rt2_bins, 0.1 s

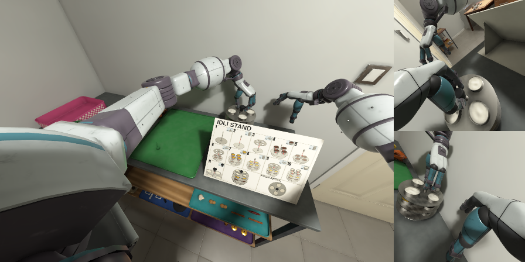R 960 103 194, 11 18 -98, 52 83 21, 119, tips 21 -14 152, 30 130 154, 6 130 154. L 873 314 173, 1 -1 -100, -22 97 -1, 26, tips 22 -35 153, 34 -81 155, 9 -80 155. Base. Head 42 43. Camera 161 54 629, 54 49 -69, 67 -74 0

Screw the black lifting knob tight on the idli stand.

0 128 128 128 128 128 128 0 128 128 128 128 128 128 128 128 128 128 128 128 128 128 128 232 128 132 129 129 124 129 128 126 130 128 128 128 128 128
